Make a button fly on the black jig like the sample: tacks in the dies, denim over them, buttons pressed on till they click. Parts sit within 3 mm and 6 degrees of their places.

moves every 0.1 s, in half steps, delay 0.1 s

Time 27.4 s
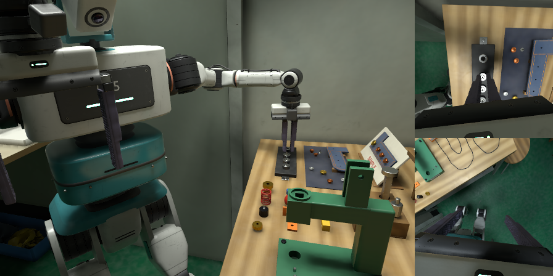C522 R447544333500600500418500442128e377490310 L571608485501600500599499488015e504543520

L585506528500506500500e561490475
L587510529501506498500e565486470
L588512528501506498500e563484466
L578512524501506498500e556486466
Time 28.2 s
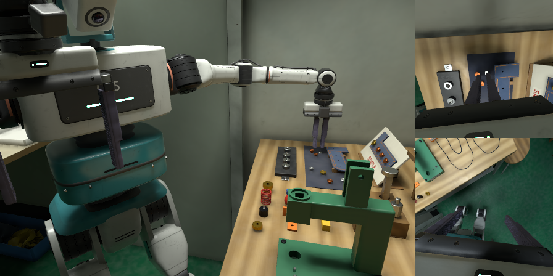C522 R447544333500600500418500442128e377490310 L603611496499600500598501480015e529538507

hold
L499500502500500500500
hold
hold
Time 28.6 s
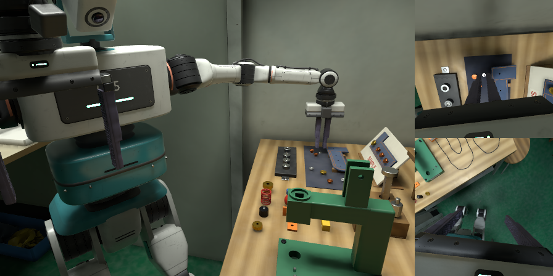C522 R447544333500600500418500442128e377490310 L604611496500600500598500480015e530537506

L502514501
L502526501
L500524500
L500516500
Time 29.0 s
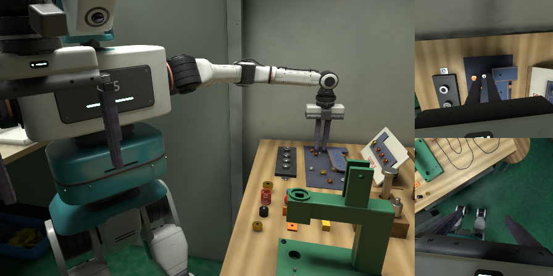C522 R447544333500600500418500442128e377490310 L605614497500600500598500480015e531537506

L500508500
hold
hold
L500500500500500500484
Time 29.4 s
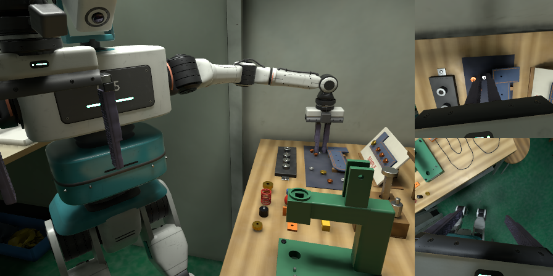C522 R447544333500600500418500442128e377490310 L604616496500600500598500480015e531537506

hold
hold
hold
hold
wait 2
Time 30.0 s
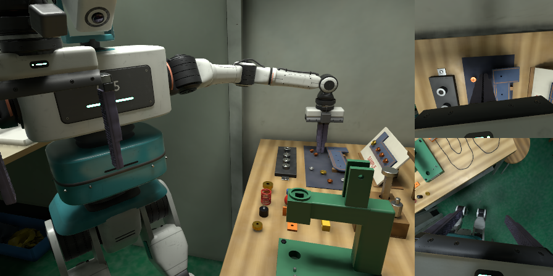C522 R447544333500600500418500442128e377490310 L605616496500600500598500480002e531537506

hold
L500486500
L496470499
L474460500
L452458502
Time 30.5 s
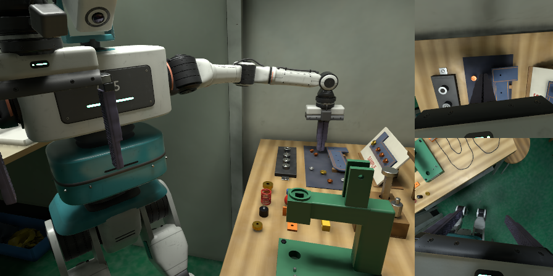C522 R447544333500600500418500442128e377490310 L604613496500600500598500479002e530537506

L435466504e441522537
L426480502e434522537
L428492501
L433500500
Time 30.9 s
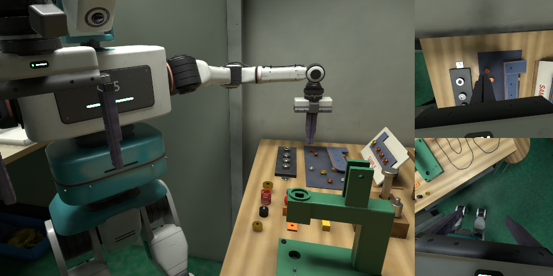C522 R447545333500600500418500442128e377491310 L591606497501600500598499480002e518541514

L450504501
L469504500
hold
L497502500
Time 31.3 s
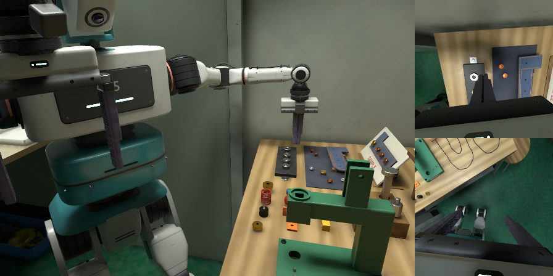C522 R447544333500600500418500442128e377491310 L580606497500600500598500480002e508542519

hold
hold
hold
L479504504
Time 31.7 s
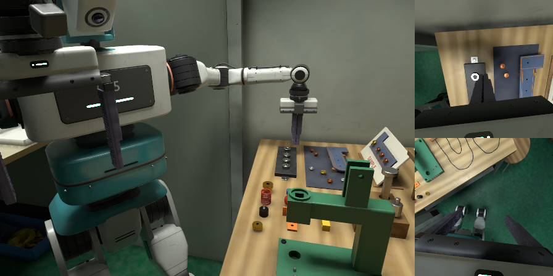C522 R447544333500600500418500442128e377491310 L580606497500600500598500480002e508542519

L459508506
L462512505
L476514504e479512504
L490516502
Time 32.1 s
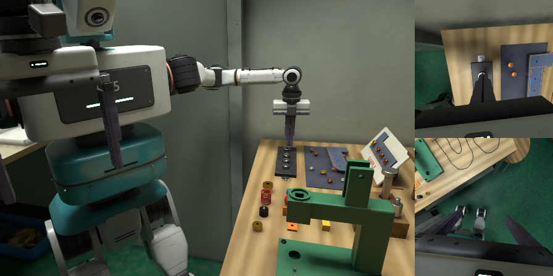C522 R447544333500600500418500442128e377491310 L573608498500600500598500480002e502543521

L497514500
L500510500
L500506500498500499514
L500504500
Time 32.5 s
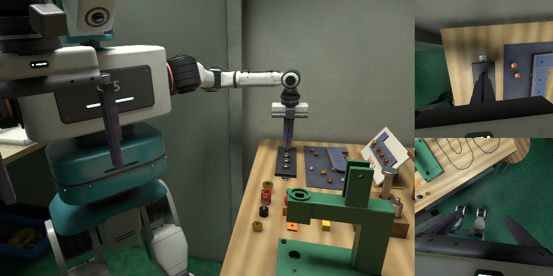C522 R447544333500600500418500442128e377491310 L573611498500600500598500480002e501544521

hold
hold
hold
hold
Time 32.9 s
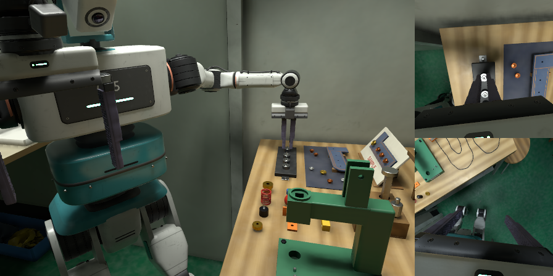C522 R447544333500600500418500442128e377491310 L572611498500600499598500480016e501545521

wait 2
L500486500
L505474497500500500540
L529478483500502500540
L554490472502502501540
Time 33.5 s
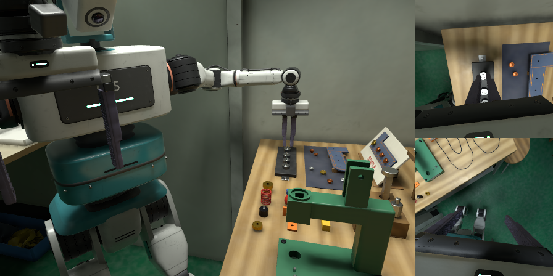C522 R447544333500600500418500442128e377491310 L574608498500600499598500480016e501544521

L570498464502502501540e574494472
L573500461501502498523
L573502461
L573504461500502500500
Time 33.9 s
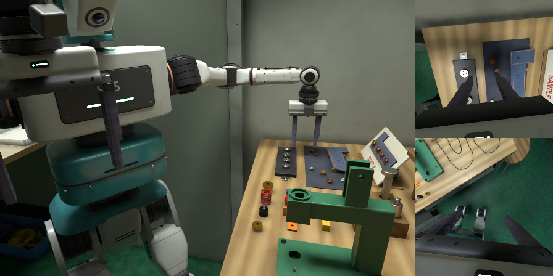C522 R447544333500600500418500442128e377491310 L588607490500600500597500478064e516542516

L573504461
L570506461500504497500
L565506465
L558506470
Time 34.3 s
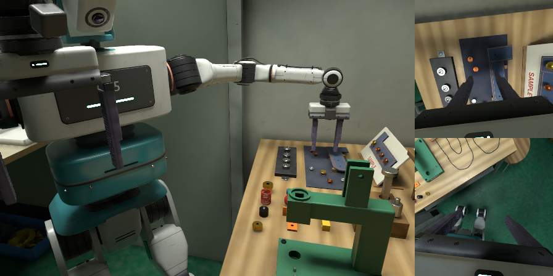C522 R447544333500600500418500442128e377491310 L604609481500600500597500476064e531536506

L544504477
L527502486
L512500494
hold
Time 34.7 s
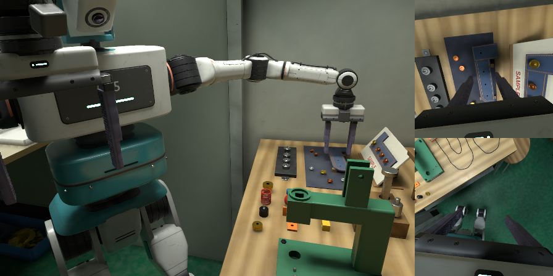C522 R447544333500600500418500442128e377491310 L612609477500600500597500476064e540532497

hold
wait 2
L500516500
L497532500500502500500
L499530502
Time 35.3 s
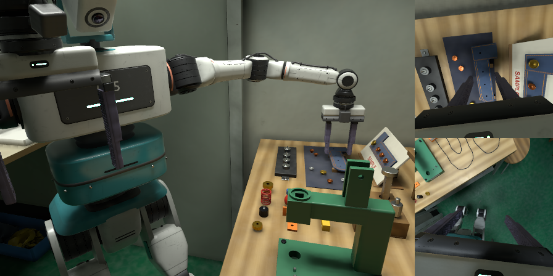C522 R447544333500600500418500442128e377491310 L612610477500600500597500476064e540532497

L500518500
L501508498
hold
L500500500
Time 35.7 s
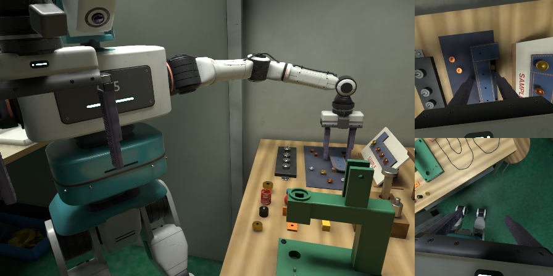C522 R447544333500600500418500442128e377491310 L612615477501600500597500475064e541531496

L500500500500500500479
hold
hold
hold
hold
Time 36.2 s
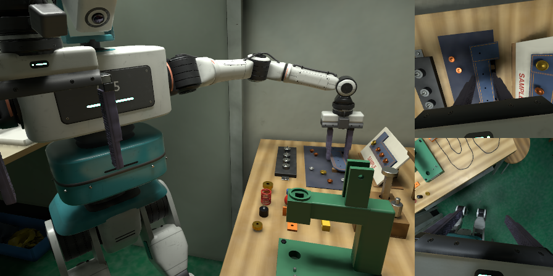C522 R447544333500600500418500442128e377491310 L612615477501600500597499475047e541531496

hold
L500500500500500500495
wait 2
L500486500
L494472501
L469468503499500502500e473520530
L442470505499502502500e451536548
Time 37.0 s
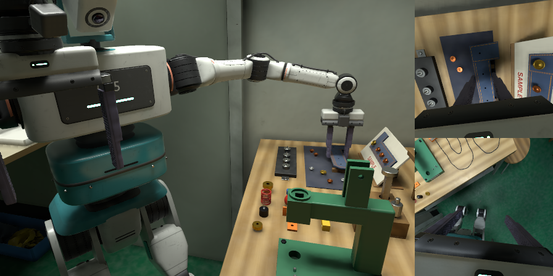C522 R447544333500600500418500442128e377491310 L612612477501600500597499475047e540532497

L425478506
L418484509502502501500
L416492509502502501500
L416496509500504503500
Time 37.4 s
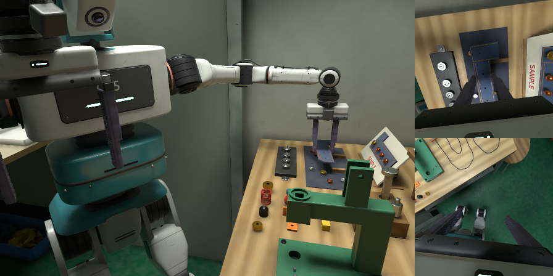C522 R447544333500600500418500442128e377490310 L597607478501600500596499474047e528539508

L414500508
L417502507499502502500e434520531
L422504507499502502500e436522525
L432504504
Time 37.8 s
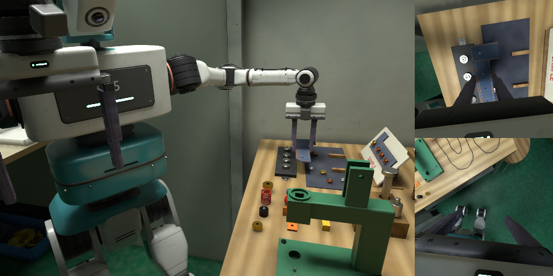C522 R447545333500600500418500442128e377491310 L579607480501600500596499472047e513543517

L452504502500502503500
L472502503
L486500501
hold
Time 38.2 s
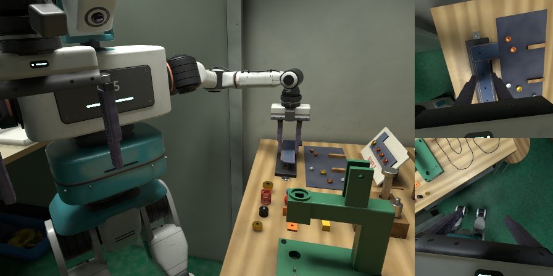C522 R447544333500600500418500442128e377490310 L568607481500600500596500470047e504545520

hold
hold
hold
L500508500
L502516501
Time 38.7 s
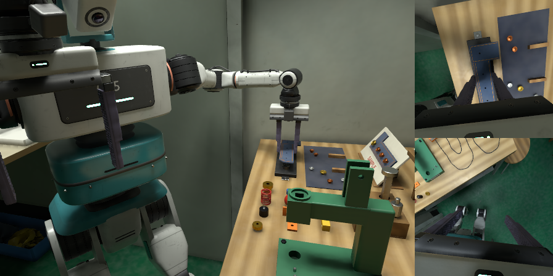C522 R447544333500600500418500442128e377490310 L567607481500600500596500470047e503545520

L502518501
L500516500
L500514500
L500512500
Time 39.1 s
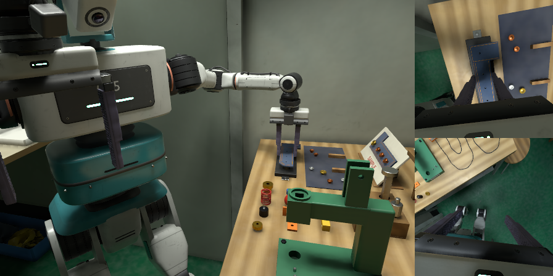C522 R447544333500600500418500442128e377490310 L567611481500600500596500470047e503545520

L500510500
L500508500500500500511
hold
hold
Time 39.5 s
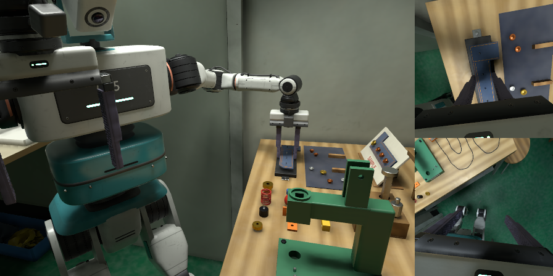C522 R447544333500600500418500442128e377490310 L567613481500600500596500470047e503545520

hold
hold
hold
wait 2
L500476500e497504500
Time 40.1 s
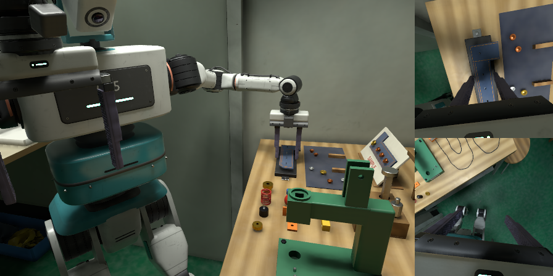C522 R447544333500600500418500442128e377490310 L567613481500600500596500470058e503545520

L504458495500500500470
L522468476
L542488454500500500500
L552502442e568492473
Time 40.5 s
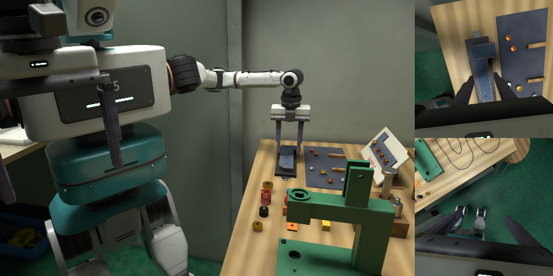C522 R447544333500600500418500442128e377490310 L569607479500600500596500471058e506544519

L555508439e570492467
L555510439e567488464
L552512439
L548512444
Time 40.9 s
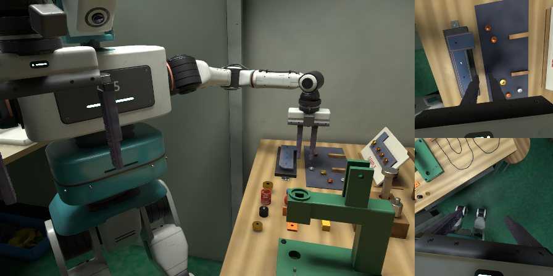C522 R447544333500600500418500442128e377491310 L581608466500600500596501471028e522542512

L545512451
L532508464
L519506479
L508502491
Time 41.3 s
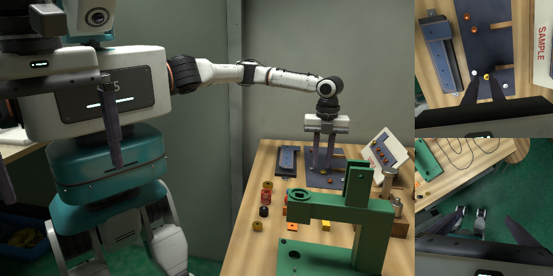C522 R447544333500600500418500442128e377491310 L590611455500600500596500471028e533536504

L503500497
hold
hold
hold
L500514500
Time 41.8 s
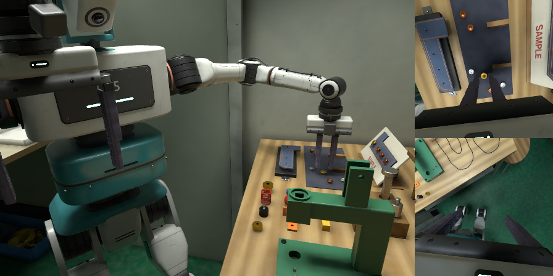C522 R447544333500600500418500442128e377491310 L591611454500600500596500471028e534536503

L500528500
L500526500500498500500
L500518500
hold
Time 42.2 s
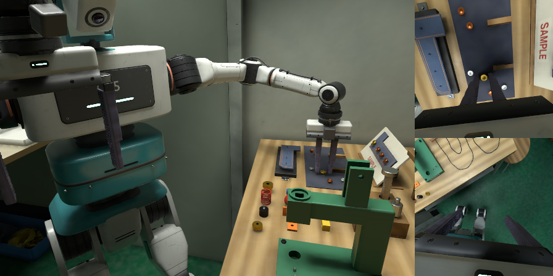C522 R447544333500600500418500442128e377491310 L591615454500600500596500471028e535535503

hold
L500500500500500500487
hold
hold
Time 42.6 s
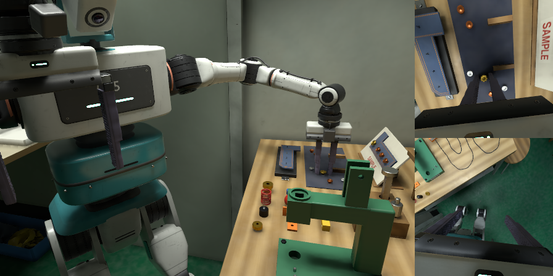C522 R447544333500600500418500442128e377491310 L591616454500600500596500471028e535535502

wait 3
L500500500500500500495
hold
hold
L500486500e495510503
L497470503
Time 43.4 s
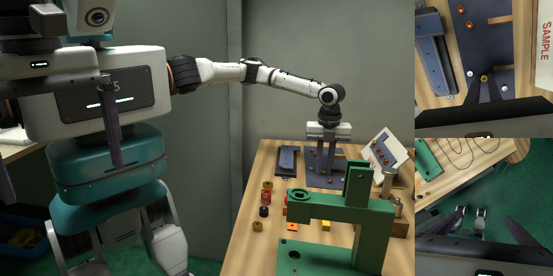C522 R447544333500600500418500442128e377491310 L591616454500600500596500471020e535535502

L490460522
L481458546
L471464564
L465474575
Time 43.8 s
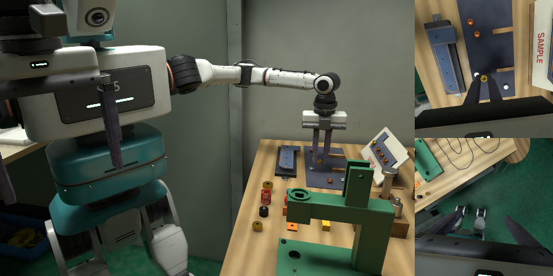C522 R447544333500600500418500442128e377491310 L588607461501600500596499471020e530538506

L464484579e440522536
L465490582e438522532
L463496581e438518529
L463500581e440512526
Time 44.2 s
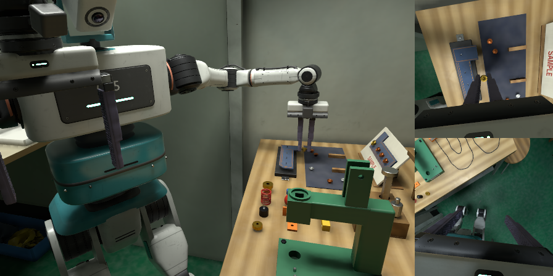C522 R447544333500600500418500442128e377490310 L580604478500600499596499471020e517543515

L468502572e447508521
L474502561e456502516
L480502543e468500510
L489502527e483502505
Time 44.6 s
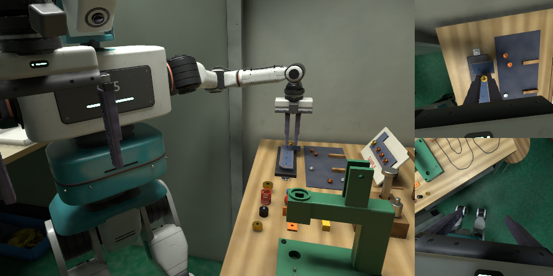C522 R447544333500600500418500442128e377491310 L574604493500600500596500471020e505545519

L494502513
hold
hold
hold
hold
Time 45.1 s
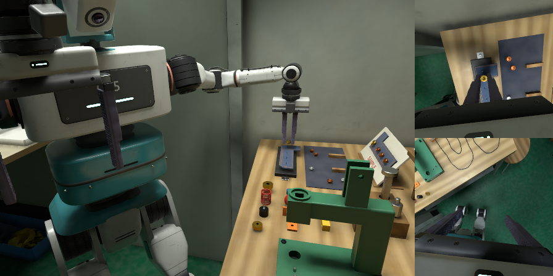C522 R447544333500600500418500442128e377491310 L573605496500600500596500471020e502545520

L499504507
L499508514
L499512514
L501516508
L502516504
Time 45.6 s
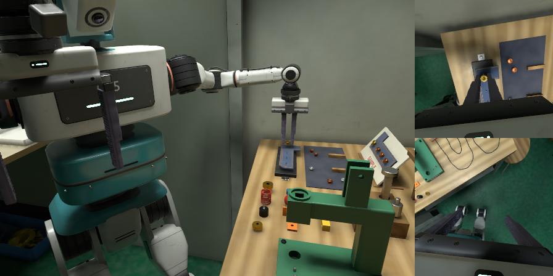C522 R447544333500600500418500442128e377491310 L572606498500600500596500471020e501545520

L502512501
L500510500
L498508499500502500510
L500504500500502500509
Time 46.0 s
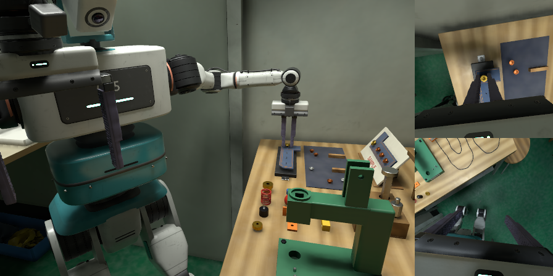C522 R447544333500600500418500442128e377491310 L573609498500600500596500471020e501546520

L500502500
hold
hold
hold
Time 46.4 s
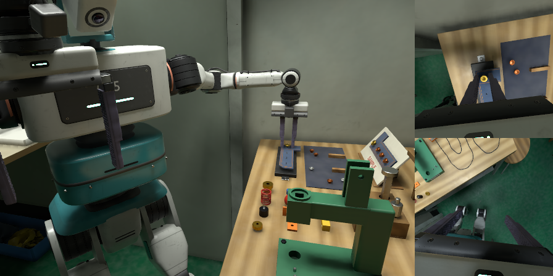C522 R447544333500600500418500442128e377491310 L572610498500600500596500471029e501546520

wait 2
L500486500
L504474501500500500496
L528476500
L557488500e552496483
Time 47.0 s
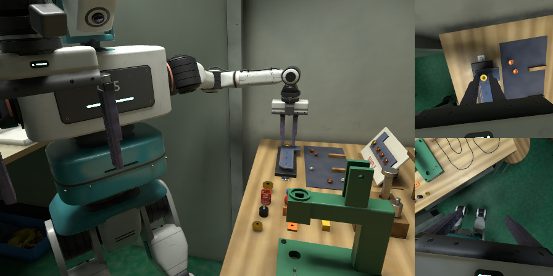C522 R447544333500600500418500442128e377491310 L573607498500600500596500471029e501545521

L574502498
L574514501
L567520500
L560524499
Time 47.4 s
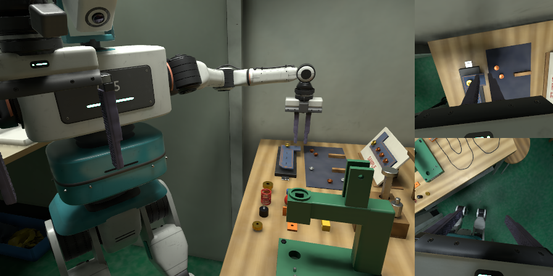C522 R447544333500600500418500442128e377490310 L587607498499600500596501471025e514543516

L544520500
L527514501
L512506502
L503502500
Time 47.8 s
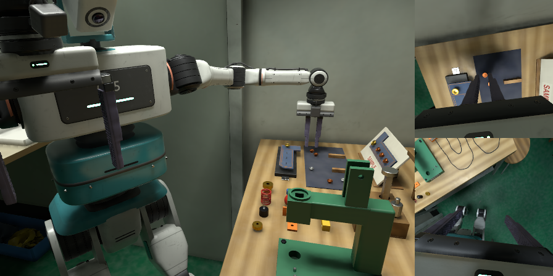C522 R447544333500600500418500442128e377491310 L597611498499600500596501471025e523541511

hold
hold
hold
L500514500
L500528500500498500500
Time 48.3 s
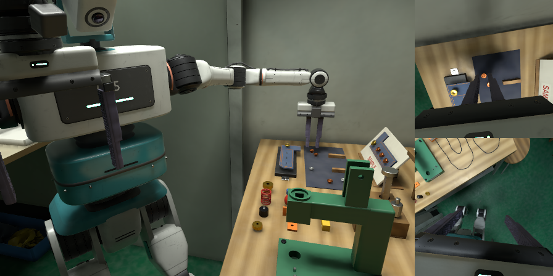C522 R447544333500600500418500442128e377490310 L597611498500600500596500471025e523541511

L501526498
L501516498
L500508500
hold
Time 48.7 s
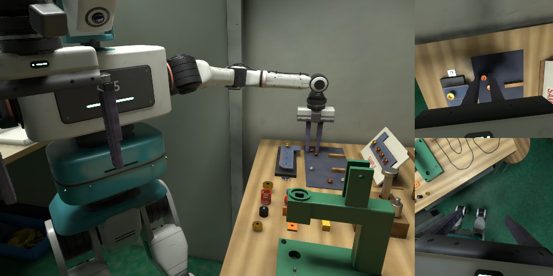C522 R447544333500600500418500442128e377490310 L597616498500600500596500471025e523541511

hold
L500500500500500500487
hold
hold
hold
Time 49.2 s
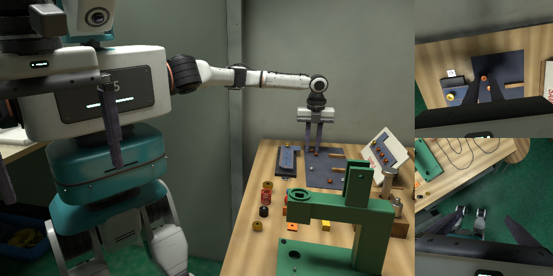C522 R447544333500600500418500442128e377490310 L597616498500600500596500471021e523541511

hold
hold
L500486500500500500495
L497470497e496504502
L480458489
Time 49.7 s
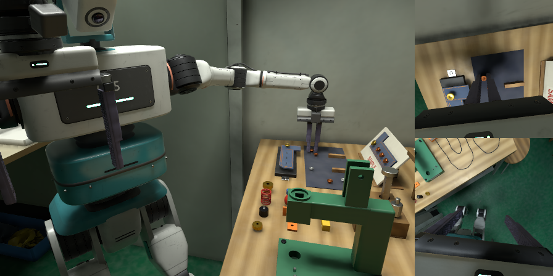C522 R447544333500600500418500442128e377490310 L597615498500600500596500471016e523541511

L462454477
L448462468
L441474462
L437484460e461514517
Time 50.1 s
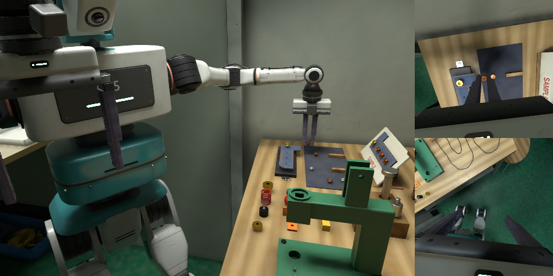C522 R447544333500600500418500442128e377490310 L590606494501600500596499471016e518542514

L437492457
L440498459
L444502465
L459504474
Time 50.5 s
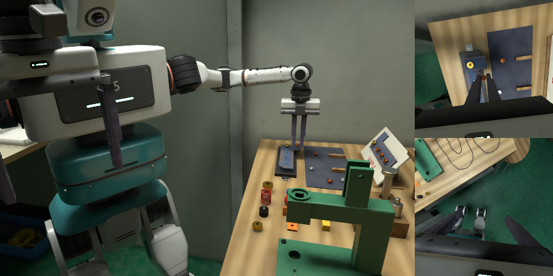C522 R447544333500600500418500442128e377490310 L577604485501600501596500471016e509544518

L475504483e487510503
L489502491
hold
hold
